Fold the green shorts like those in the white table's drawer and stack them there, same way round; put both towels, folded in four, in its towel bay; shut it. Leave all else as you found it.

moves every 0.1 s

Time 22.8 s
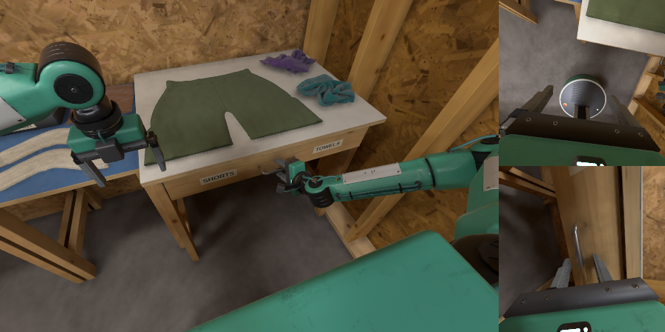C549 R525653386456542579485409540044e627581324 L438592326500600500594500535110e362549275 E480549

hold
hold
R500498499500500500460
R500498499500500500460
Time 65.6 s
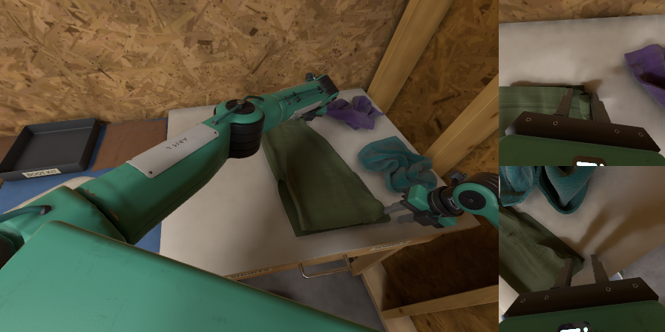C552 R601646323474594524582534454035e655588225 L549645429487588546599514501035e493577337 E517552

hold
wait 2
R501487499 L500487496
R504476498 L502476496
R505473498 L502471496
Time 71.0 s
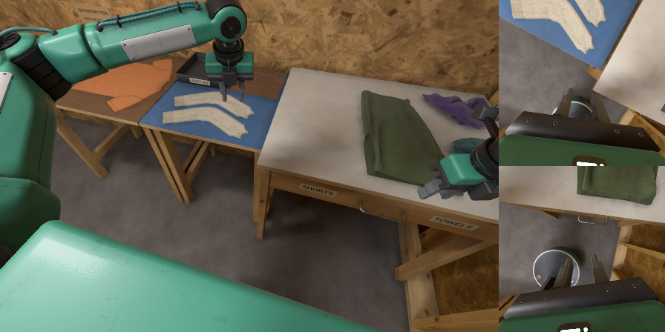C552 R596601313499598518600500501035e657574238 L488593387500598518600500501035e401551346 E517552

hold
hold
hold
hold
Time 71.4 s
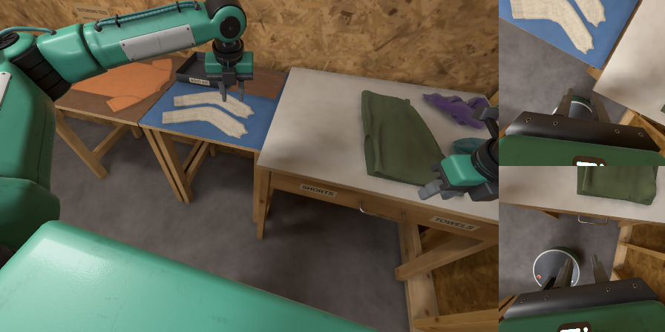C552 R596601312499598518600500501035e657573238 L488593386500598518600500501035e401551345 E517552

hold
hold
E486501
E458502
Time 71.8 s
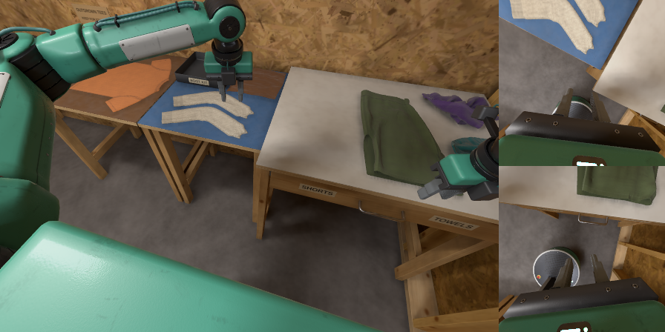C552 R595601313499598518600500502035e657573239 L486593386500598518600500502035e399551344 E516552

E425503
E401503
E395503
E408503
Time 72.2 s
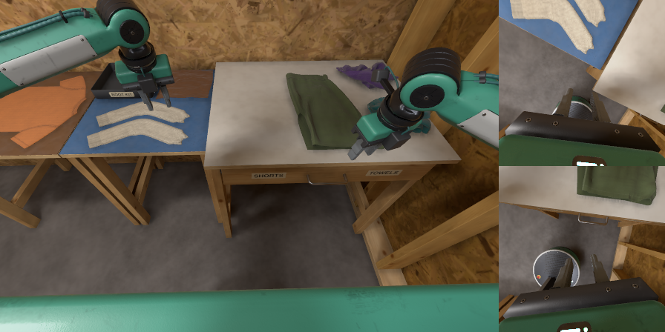C552 R559600342493598516592500538035e644573296 L431593370493598516592500538035e366550300 E495552

E438502
hold
hold
hold
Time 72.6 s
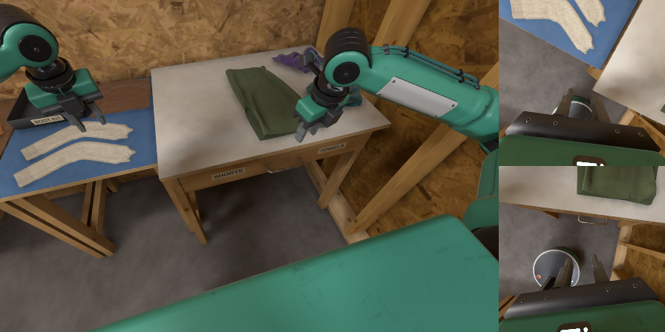C553 R534600352490598514582500557035e627573325 L404593353490598515582500557035e354550270 E483553

hold
hold
hold
R502509501505495498507
R503519504510490496500
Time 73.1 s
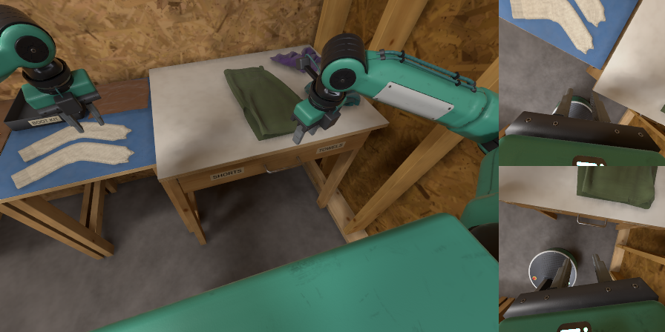C553 R535603353491598519579496561042e628573325 L403593352490598515582500557035e354550270 E483553

R503523506511489496500
R503523506511489496500
R503523506512489496500
R503522506512489496500
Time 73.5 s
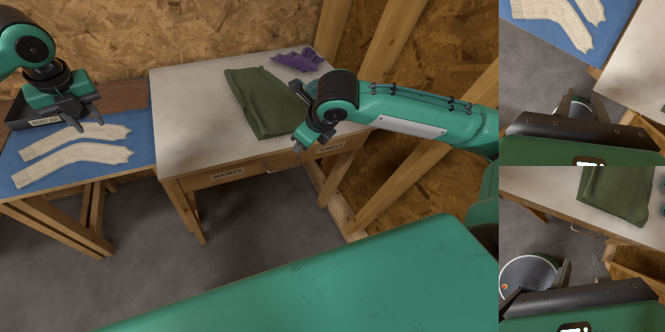C553 R536614357492594534567479571042e630576321 L403593352490598515582500557035e354550270 E483553

R502522506511489496500
R502523506511489496500
R502522505511489496500
R502521505511489496500
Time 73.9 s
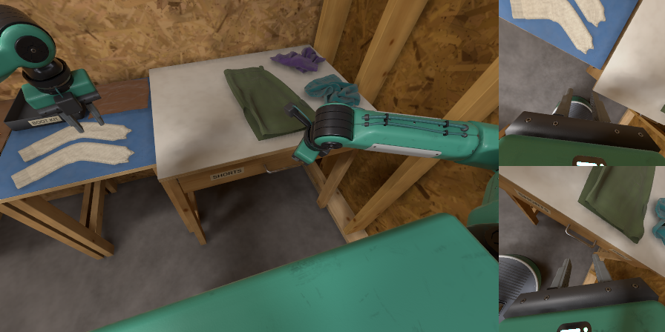C553 R537625360491587548552463577042e633579317 L403593352490598515582500557035e354550270 E483553

R502522505512489496500
R502522505512489496500
R502522505511489496500
R502521505511489496500
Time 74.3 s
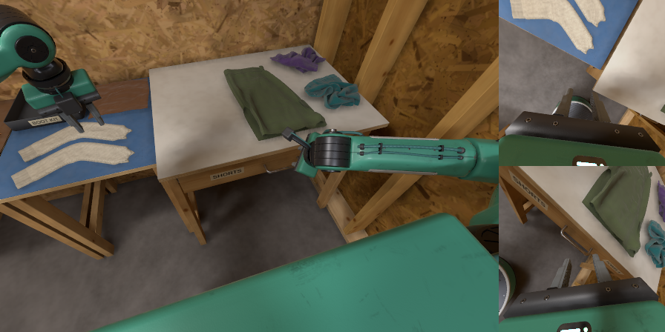C553 R537635363487578561536446576042e635582313 L403593353490598515582500557035e354550270 E483553

R502521505511489496500
R502521505511489496500
R502522505511489496500
R501521505512489496500
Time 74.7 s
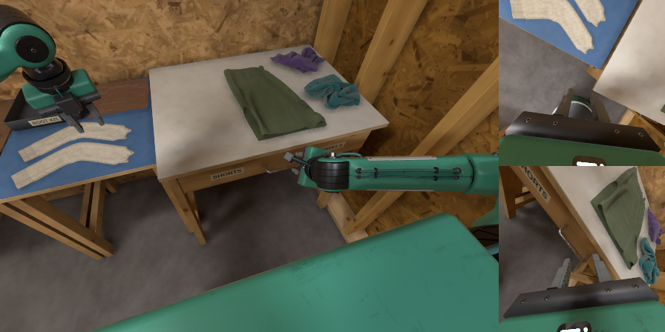C553 R538645366480568571520432571042e637584309 L403593353490598515582500557035e354550270 E483553

R501521505512489496500e500506496
R501521504511489496500e500506496
R501521504511489496500e500507496
R501521504511489496500
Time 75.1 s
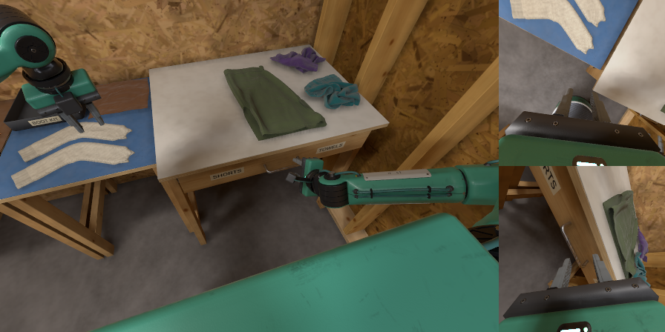C553 R539655368472556578504420559042e638587307 L403593353490598515582500557035e354550270 E483553

R500521504511489496500
R500521504512489496500
R501522503511489496500
R501520503510490496500
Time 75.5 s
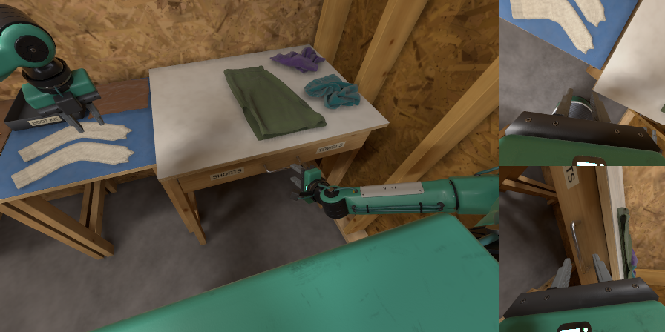C553 R539665370462545581490411544042e637592305 L403592353490598515582500557035e354550270 E483553

R500511501507494498500
R500503499
hold
hold
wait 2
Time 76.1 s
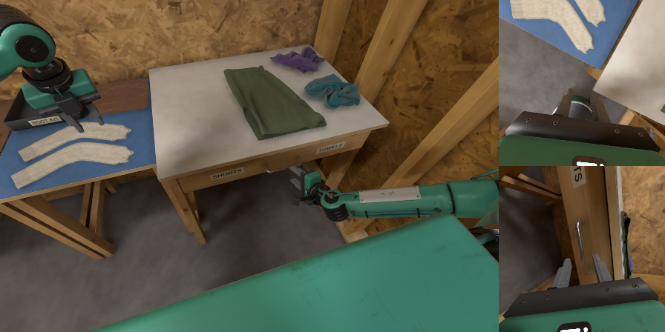C553 R539667371459542581487409540042e637594304 L403592353490598515582500557035e354550270 E483553

R500498500
hold
R500499500
hold
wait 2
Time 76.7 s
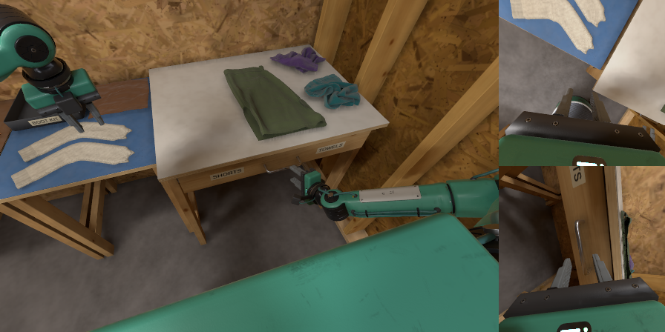C553 R539667371459542581487409540042e637594304 L403592353490598515582500557035e354550270 E483553

R496503506
R493506513
R492508516
R491508516
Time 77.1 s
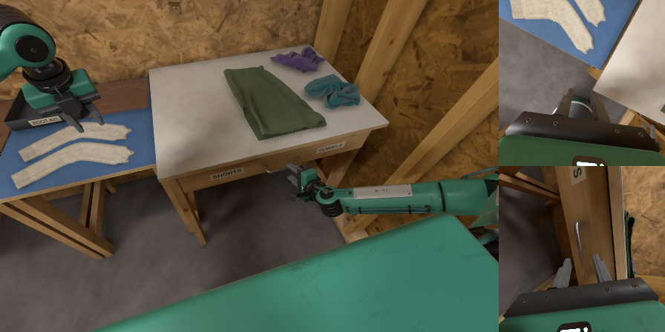C553 R537670376459542581487409540042e634597306 L403592353490598515582500557035e354550270 E483553

R492507516
R492507515
R494505511
R496503507e493501508
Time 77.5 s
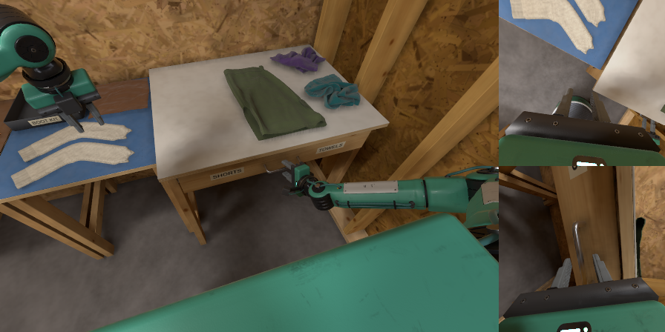C553 R533673383459542581488409540042e630601309 L403592352490598515582500557035e354550270 E483553

R497503506e494501507
R496502506
hold
R500499500
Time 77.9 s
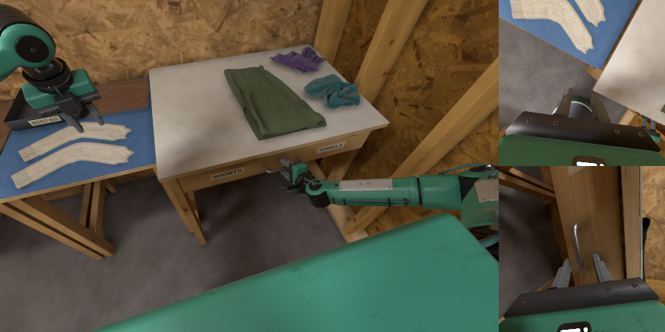C553 R532674385459542581488409540042e628601311 L403593352490598515582500557035e354550270 E483553

hold
hold
R500499499500500500460
R500499499500500500460
R500499499500500500464
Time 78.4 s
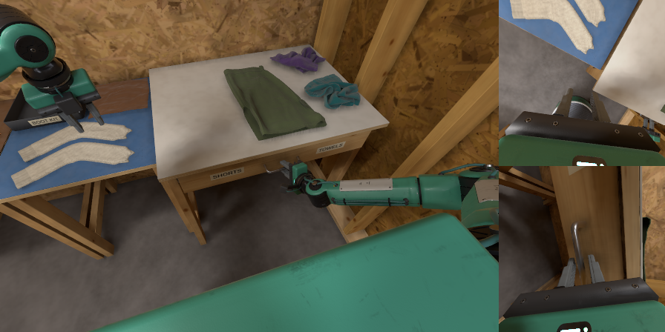C553 R532674385459542581487409540015e628601311 L403592352490598515582500557035e354550270 E483553

hold
hold
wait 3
R501498496
R502498493
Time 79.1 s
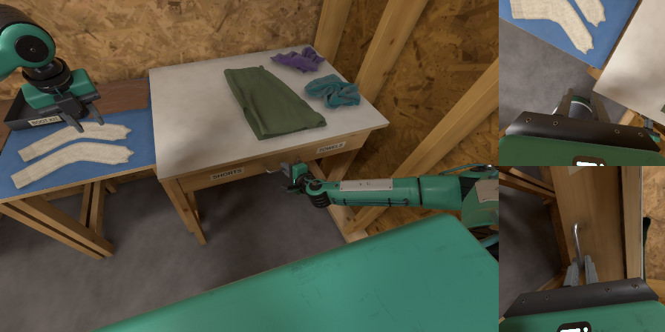C553 R532674385459542581488409540012e628601310 L403593352490598514582500557035e354550269 E483553

R503498489
R504498484
R507498474
R510498466
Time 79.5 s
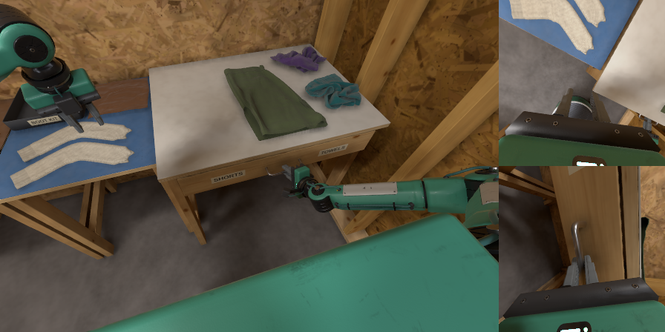C553 R534674379460541582488409540012e630601307 L403593352490598514582500557035e354550268 E483553

R511498463
R511498464
R510498464
R510498465
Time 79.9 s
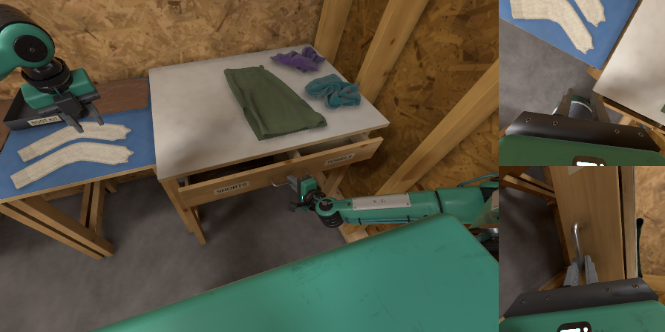C553 R538674367460541582488409540012e634599302 L403592352490598514582500557035e354550269 E483553

R511498464e510491491
R511498464
R511498464
R511498464
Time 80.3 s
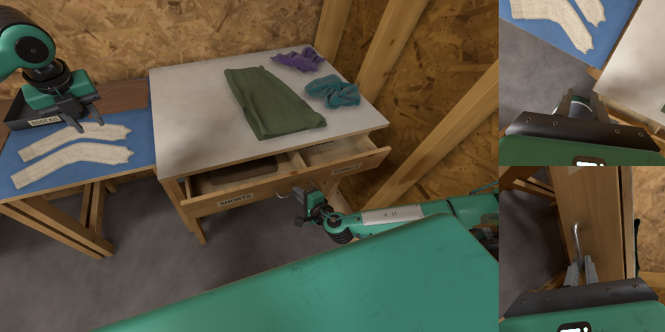C553 R542675355460541582488409540012e638597299 L403593352490598514582500557035e354550269 E483553

R511497463
R511497463
R511497464
R511497464
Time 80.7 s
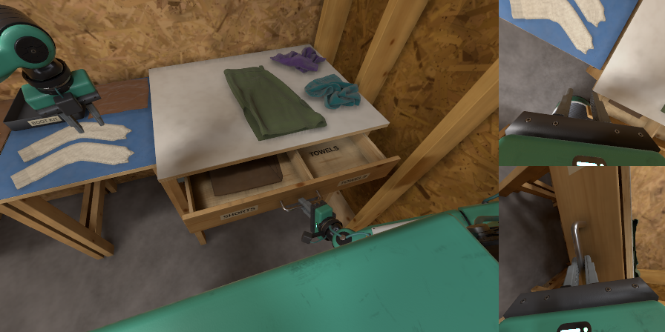C553 R545675344460541582488409540012e641595294 L403593352490598514582500557035e354550269 E483553

R511497464
R511497463
R511497464
R511497464e506493495
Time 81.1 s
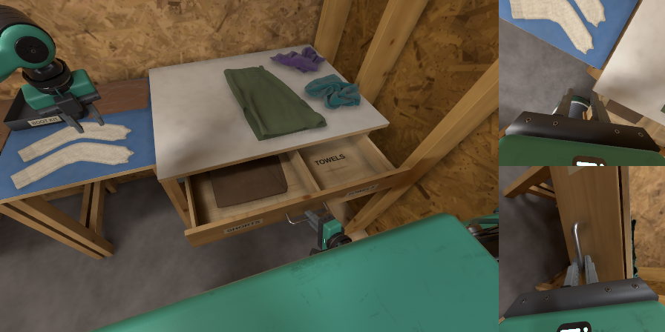C553 R549675332460541582488409540012e644594290 L403593352490598514582500557035e354550269 E483553

R511497464
R511496464
R511496463
R511496463
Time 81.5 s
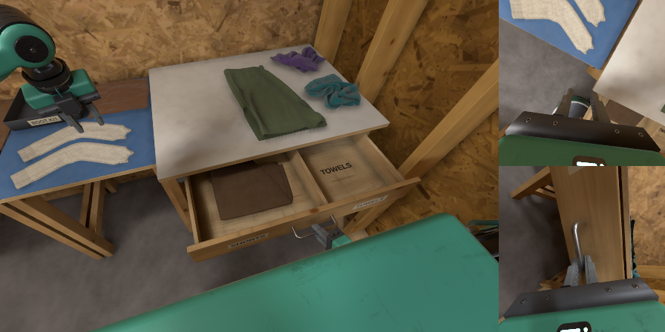C553 R553675320460541582488409540012e645592288 L403593352490598514582500557035e354550269 E483553

R511496463 L500498497
R511496463
R511496463
R511496464
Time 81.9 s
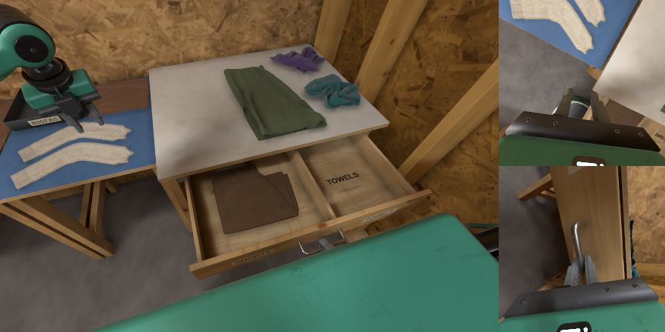C553 R557675308460541582488409540012e646592284 L403593352490598514582500557035e354550269 E483553

R511496464
R511496464
R509496470
R507495477
